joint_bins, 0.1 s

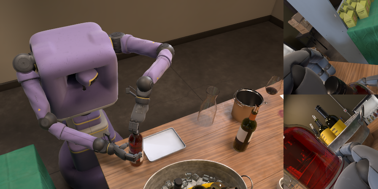R joints 50 1 -71 54 60 16 71, 590 136 866, 11 99 -1, 99 -11 1, 63, tips 17 2 105, 26 81 106, 7 81 106. L joints 107 37 -94 90 88 -57 17, 593 132 1048, -1 0 -100, -77 64 0, 44, tips 16 -10 105, 26 -70 106, 7 -70 106. Torso joints 317. Camera 1294 -176 1948, -66 32 -68, 43 90 0

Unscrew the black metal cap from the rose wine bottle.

128 128 128 128 128 128 128 150 128 128 128 128 128 128 128 128 128 128 128 128 127 129 128 126 139 128 128 128 128 128 128 128 128 128 128
